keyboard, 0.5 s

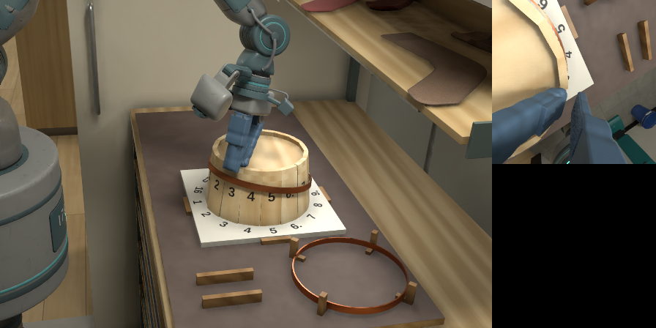R 1 550 1054, -19 94 -27, -49 -33 -81, 11. Base. Camera 701, 2 46 89, 100 -5 0

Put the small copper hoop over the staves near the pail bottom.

> a2 r13 s2 z2
